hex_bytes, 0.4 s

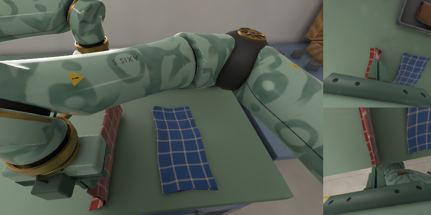R -136 303 88, 0 100 0, 99 0 10, 2. L -155 303 336, 0 100 0, 100 0 10, 2. Base. Head -5 48. Camera 1281, 0 74 67, 100 0 0

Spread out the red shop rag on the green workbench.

80598A9AB800800800FF080198F9B1800800800FD9800800800800800
